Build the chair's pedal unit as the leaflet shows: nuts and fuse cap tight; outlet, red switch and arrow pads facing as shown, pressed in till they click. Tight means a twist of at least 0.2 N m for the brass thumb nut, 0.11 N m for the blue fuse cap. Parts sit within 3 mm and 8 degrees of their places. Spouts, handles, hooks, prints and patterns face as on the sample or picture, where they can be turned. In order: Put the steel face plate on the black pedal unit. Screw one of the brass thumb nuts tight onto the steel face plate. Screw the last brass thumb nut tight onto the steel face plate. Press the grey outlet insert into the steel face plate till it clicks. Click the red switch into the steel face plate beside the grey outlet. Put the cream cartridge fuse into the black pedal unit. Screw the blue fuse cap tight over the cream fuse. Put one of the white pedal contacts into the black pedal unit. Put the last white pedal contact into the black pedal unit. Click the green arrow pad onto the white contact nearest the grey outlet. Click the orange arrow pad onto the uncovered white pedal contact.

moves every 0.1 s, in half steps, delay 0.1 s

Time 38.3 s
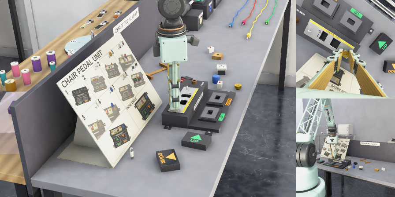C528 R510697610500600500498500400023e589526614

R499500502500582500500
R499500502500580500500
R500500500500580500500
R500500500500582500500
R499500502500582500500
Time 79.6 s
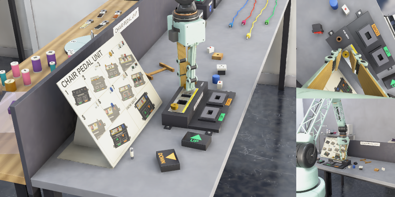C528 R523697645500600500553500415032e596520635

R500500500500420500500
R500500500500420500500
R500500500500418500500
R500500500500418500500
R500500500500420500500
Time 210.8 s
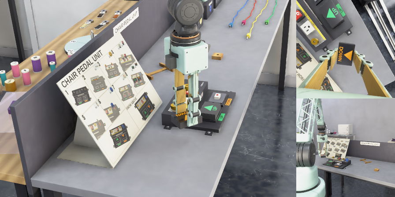C528 R519692581499600499538500408054e597521597

R535500563501576496500
R535500563501576496500
R535500563501576498500
R535500563503574500500
R535498563501574498500
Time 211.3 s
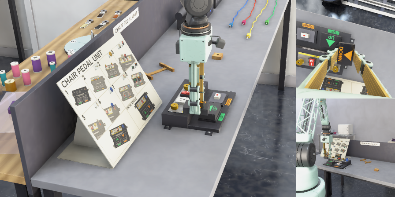C528 R529692600499600499460499408054e602515609

R535500563503576497500
R535502563503576497500
R535504563501576498500
R537504564501576498500
R535506563501576498500
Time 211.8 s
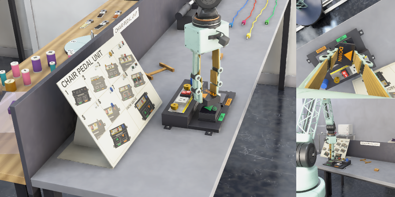C528 R538693616499600499412499452054e605512617

R535508563503576497500
R535508563503576497500
R534508559501572498500
R530516550501560498500
R521526537501544498500
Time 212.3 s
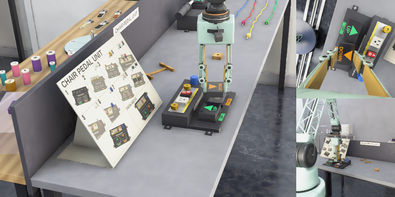C528 R548696634499600498403500525054e608510630

R511532521503524497500
R503530505
R500518500503500500500
hold
R500498500
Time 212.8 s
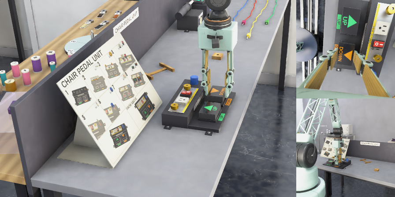C528 R549702636500600500406500535054e604513631

hold
hold
R500502500
R500508500
R500510500
R500510500
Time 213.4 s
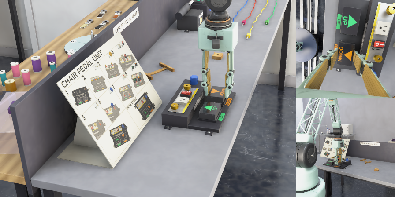C528 R549703636500600500406500535054e603514631

R500514500
R500520500
R500524500
R500532500
R500534500
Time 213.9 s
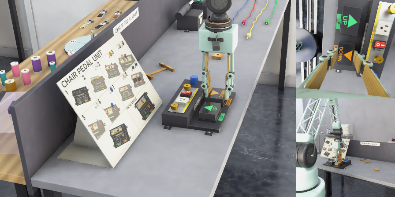C528 R549704636500600500406500535054e602514631

R500532500
R500520500
R500508500
R500506500
hold
hold
R500500500
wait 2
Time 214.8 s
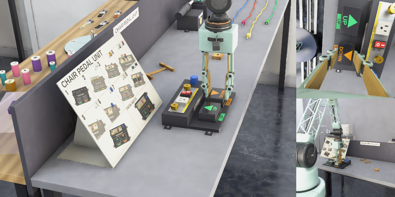C528 R549704636500600500406500535054e603514631

hold
R500500500500500500511
hold
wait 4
R500502500
hold
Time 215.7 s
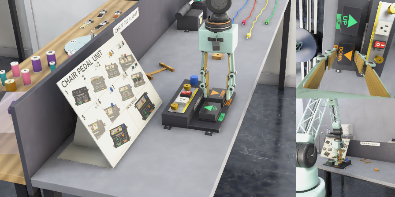C528 R549704636500600500406500535065e603514631

R500498500
R500484500
R500460500
R503426500
R504400498
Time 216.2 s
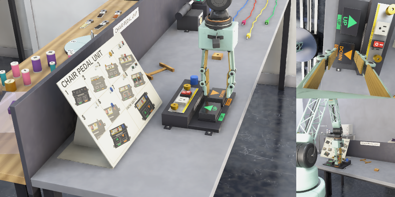C528 R549698636500600500406500535065e609509630

R507388498
R511392496
R518402492
R522428490
R525470490
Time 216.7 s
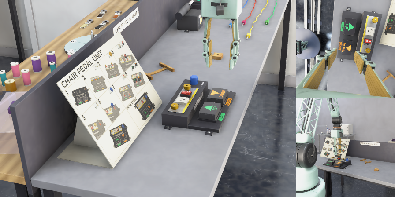C528 R553670635499600500406499535065e632495628

R521500492
R511508494
hold
hold
hold
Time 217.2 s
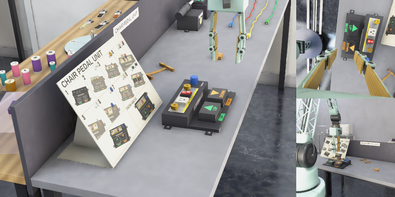C528 R556668634499600500406499535065e634494627

hold
hold
hold
hold
hold
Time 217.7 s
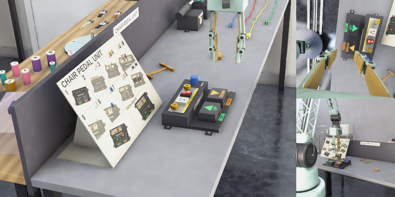C528 R556668634500600500406500535065e633494627

hold
hold
hold
hold
hold
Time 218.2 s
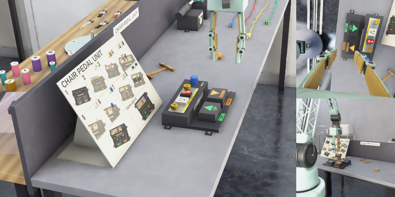C528 R556668634500600500406500535065e633494627

done
